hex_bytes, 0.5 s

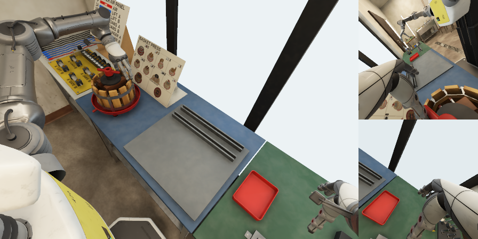R 377 477 111, 0 100 0, 71 0 70, 104, tips 9 -10 133, 25 112 135, 7 113 135, -11 113 131. L -273 538 742, 13 98 -12, -71 18 68, 104, tips 8 13 132, 26 -112 135, 7 -113 135, -11 -43 71. Base. Camera 782, 3 77 64, 100 -3 0

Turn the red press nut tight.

7FC7FC7FF800800800000800800800800800800800800800800800800BED90E7DC8008008000167F88227EA800800800800800800800800800800800800
